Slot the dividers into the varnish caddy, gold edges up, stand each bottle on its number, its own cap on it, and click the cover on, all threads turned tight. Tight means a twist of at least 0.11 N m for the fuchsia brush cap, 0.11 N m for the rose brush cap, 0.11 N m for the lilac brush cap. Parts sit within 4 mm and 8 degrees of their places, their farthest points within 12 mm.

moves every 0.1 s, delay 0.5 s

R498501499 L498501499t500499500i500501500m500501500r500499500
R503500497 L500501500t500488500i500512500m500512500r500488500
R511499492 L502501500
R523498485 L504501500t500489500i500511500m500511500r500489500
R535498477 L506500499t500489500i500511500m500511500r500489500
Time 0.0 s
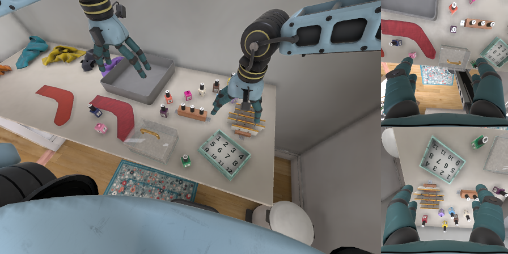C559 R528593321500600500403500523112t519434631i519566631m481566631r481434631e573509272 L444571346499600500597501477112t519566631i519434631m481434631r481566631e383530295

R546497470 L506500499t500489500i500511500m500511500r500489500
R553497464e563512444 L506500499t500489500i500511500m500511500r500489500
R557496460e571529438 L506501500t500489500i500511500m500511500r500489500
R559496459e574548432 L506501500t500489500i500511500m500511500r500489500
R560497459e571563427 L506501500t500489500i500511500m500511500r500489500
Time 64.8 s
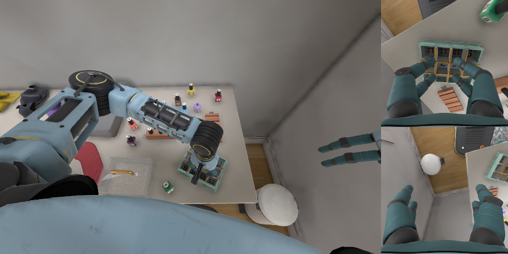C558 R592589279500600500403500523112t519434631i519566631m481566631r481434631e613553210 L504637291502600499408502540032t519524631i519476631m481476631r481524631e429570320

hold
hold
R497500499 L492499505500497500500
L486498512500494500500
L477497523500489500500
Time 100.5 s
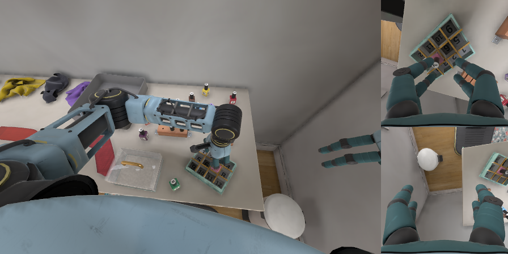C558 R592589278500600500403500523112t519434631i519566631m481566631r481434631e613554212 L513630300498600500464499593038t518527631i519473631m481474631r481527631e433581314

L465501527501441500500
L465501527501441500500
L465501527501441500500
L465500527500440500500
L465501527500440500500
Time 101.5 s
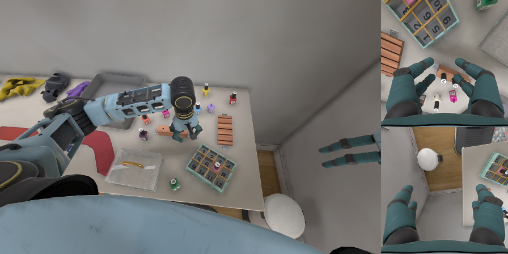C558 R592589278500600500403500523112t519434631i519566631m481566631r481434631e614554211 L487629322500600499409500457038t518527631i519473631m481474631r481527631e407585307

L472517521500446500500
L478521516500453500500
L486523509500466500500
L492522504500479500500
L496516501
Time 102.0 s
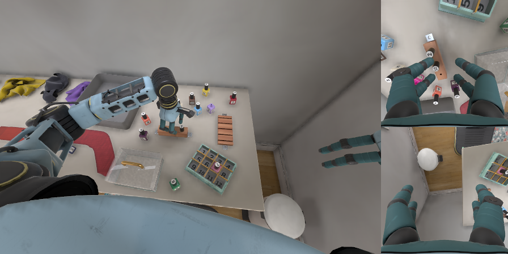C558 R592589278500600500403500523112t519434631i519566631m481566631r481434631e614554211 L473630333500600499469499405038t518527631i519473631m481474631r481527631e399585302

L498509499501496500500
hold
hold
L498502499500500500500
hold
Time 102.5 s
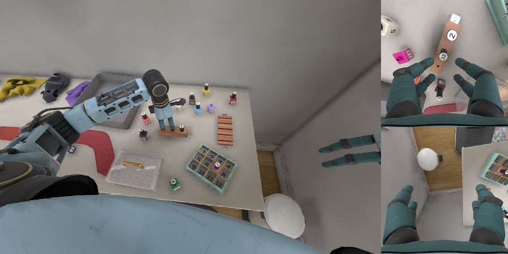C558 R592589278500600500403500523112t519434631i519566631m481566631r481434631e614554211 L466637339500600499528499404038t518527631i519473631m481474631r481527631e396588299

hold
hold
hold
L499502499
hold
hold
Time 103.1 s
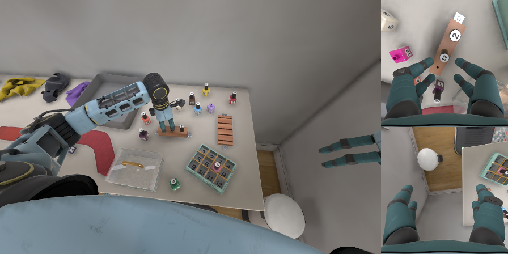C558 R592589278500600500403500523112t519434631i519566631m481566631r481434631e614554211 L466639339500600500532500405038t518527631i519473631m481474631r481527631e396588298

L499512500t500489500i500512500m500511500r500488500
L499520500
L499521500t500495500i500505500m500505500r500495500
L498515499t500497499i500506498m500507498r500494498
Lt500493498i500511496m500512496r500489496
Lt500491497i500514495m500514495r500486495
L498503499
Lr500494498
Lm500503499
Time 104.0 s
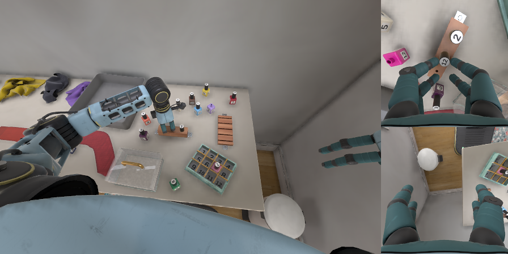C558 R592589278500600500403500523112t519434631i519566631m481566631r481434631e614554211 L466644339500600500532500405020t518518631i519482631m481482631r481518631e397590298

hold
L499501500
L498498500
L498490500
L498479499500499500500
L499468500500495500500
L498461501500489500500
L497463506499479500500
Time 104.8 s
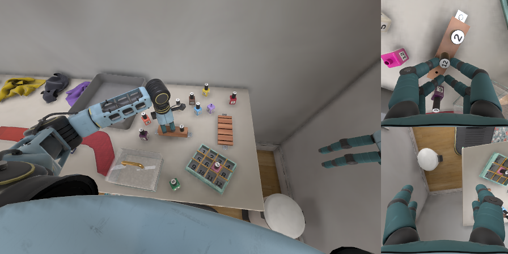C558 R592589278500600500403500523112t519434631i519566631m481566631r481434631e614554211 L466645339500600500532500405015t518516630i519485630m481493627r481507627e397590298

L495469513499469500500
L494477519499462500500e521498515
L492483523500458500500
L491487526500457500500
L491490528500457500500e522495516
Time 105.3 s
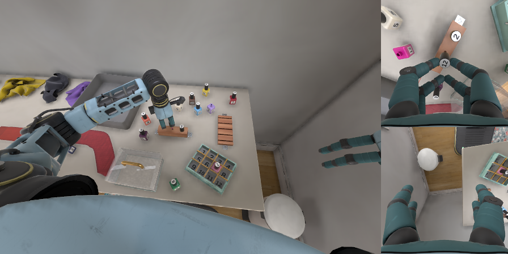C558 R592589278500600500403500523112t519434631i519566631m481566631r481434631e614554211 L466634340500600501538501408015t518516630i519485630m481493627r481507627e397588299

L491493529500457500500e521492518
L491495530501456500500e522492517
L491499530501456500500e524496515
L491503529500457500500e526499513
L492509524500461500500e524502511
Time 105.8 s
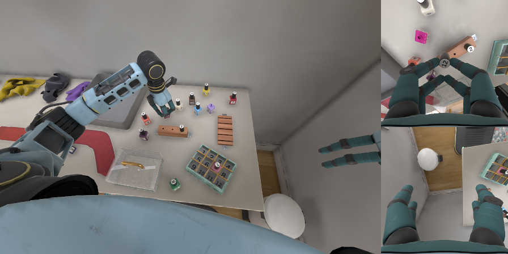C558 R592589278500600500403500523112t519434631i519566631m481566631r481434631e614554211 L464625348500600500580500440015t518516630i519485630m481493627r481507627e399586302

L494514517500466500500
L496518510501475500500
L497519505501485500500
L498514501
L498509500
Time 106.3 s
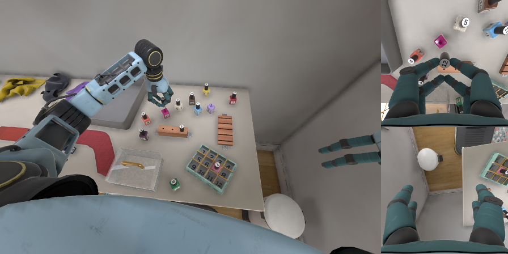C558 R592589278500600500403500523112t519434631i519566631m481566631r481434631e614554211 L460624360500600499600500495015t518516630i519485630m481493627r481507627e404584306

hold
hold
hold
hold
hold
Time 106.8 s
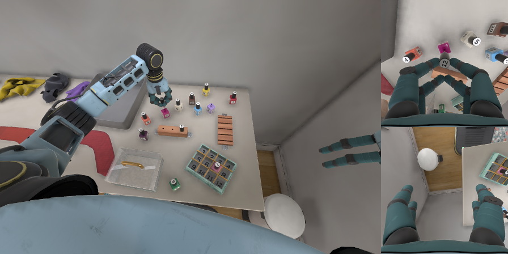C558 R592589278500600500403500523112t519434631i519566631m481566631r481434631e614554211 L460629364500600500597500523015t518516630i519485630m481493627r481507627e406586306

L498505499t500488496i500519493m500510496r500491496
L498511499500500501500t500483493i500526488m500517491r500484491
L498518499i500526487r500484491
L499523499t500482492i500527486m500517490r500483490
L499525500
L499524500
L499520500
L498517499
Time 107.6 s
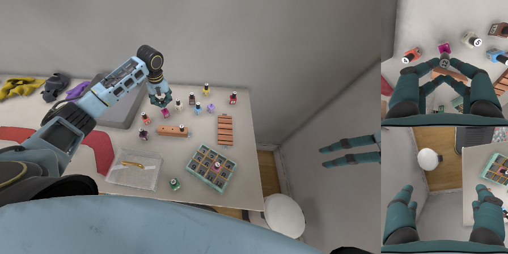C558 R592589278500600500403500523112t519434631i519566631m481566631r481434631e614554211 L459631364500600500597500523014t518516630i519485630m481495627r481506627e406586306

L498515499
L498513499501502500500
L497510499500512500500
L495506499500525499500
L492506500500541499500
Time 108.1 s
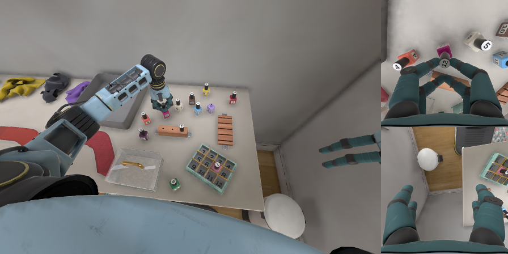C558 R592589278500600500403500523112t519434631i519566631m481566631r481434631e614554211 L459639364499600500597501523014t518515630i519485630m481495627r481506627e408589304

L490506501499554500500
L489506502499562500500e499489507
L489506504499566500500
L490506505499568500500
L491506507499568500500
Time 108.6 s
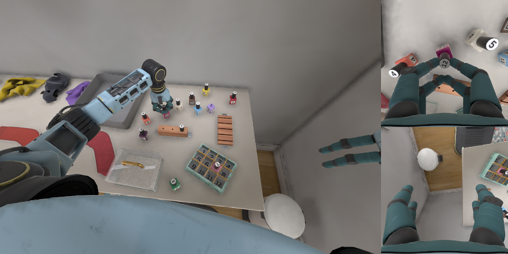C558 R592589278500600500403500523112t519434631i519566631m481566631r481434631e614554212 L459643364499600501599501513014t518515630i519485630m481495627r481506627e408590304

L492506508499568500500
L494506509499568500500
L496506509499568501500
L498506509500568501500
L500505509500568501500e515490512
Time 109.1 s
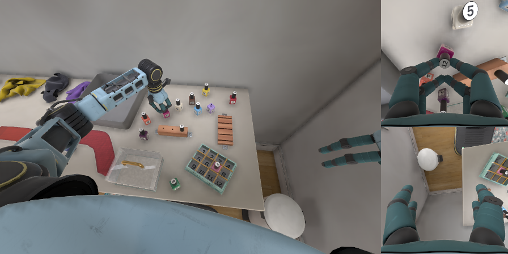C558 R592589279500600500403500523112t519434631i519566631m481566631r481434631e614554212 L456643365500600502578501437014t518515630i519485630m481495627r481506627e404586305

L501506509500568500500
L503506508499569501500
L505506507500569501500
L506506506500568501500
L507505504500568501500
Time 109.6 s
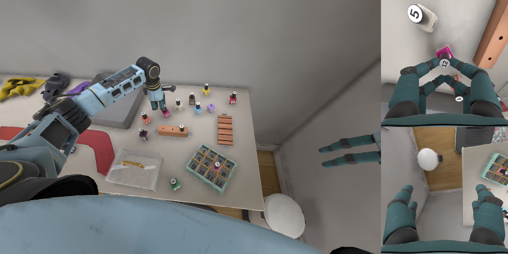C558 R592589278500600500403500523112t519434631i519566631m481566631r481434631e614554212 L454643369501600501497501400014t518515630i519485630m481495627r481506627e404583307

L508506502500568501500
L508506501500568500500
L509505499500568500500
L508505497500568500500e515494508
L508505495501568500500e512494507
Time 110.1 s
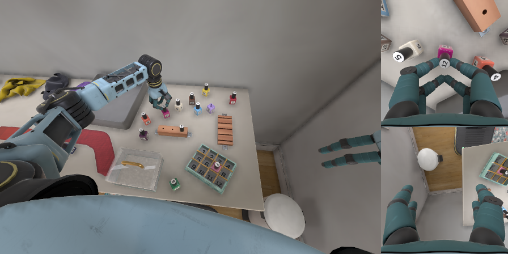C558 R592589278500600500403500523112t519434631i519566631m481566631r481434631e614554212 L456643372501600500418501443014t518515629i519485630m481495627r481506627e408580310

L507505493501569500500t500483494e510494506
L505505492501569500500
L504506491500568500500
L502506490500568500500
L500506489500567500500
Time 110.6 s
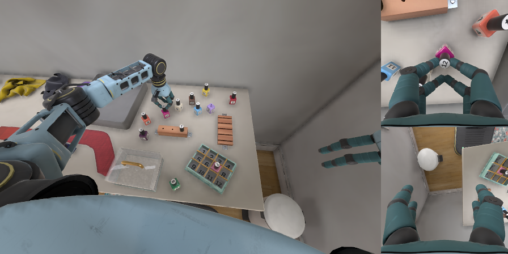C558 R592589278500600500403500523112t519434631i519566631m481566631r481434631e614554212 L460643373501600499405501531014t518515629i519485630m481495627r481506627e411578312

L498506490500564500500
L497505490500559499500
L496505492500551499500
L495505494499542499500
L496505496499528500500
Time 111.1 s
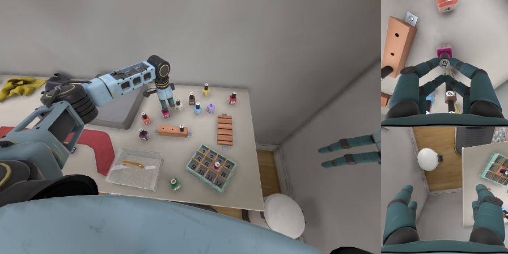C558 R592589278500600500403500523112t519434631i519566631m481566631r481434631e613554212 L463644370499600499468501595014t518515630i519485630m481495627r481506627e411576313

hold
hold
L498505499
hold
hold
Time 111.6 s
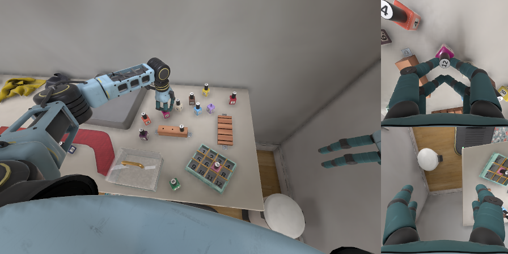C558 R592589278500600500403500523112t519434631i519566631m481566631r481434631e614554212 L463644367499600500543500591014t518515630i519485630m481495627r481506627e407576312

hold
L498501499
L498498500500498500500e509494506
L499497501500487500500
L500497503500474500500
L501498505500458500500
L501500507500446500500
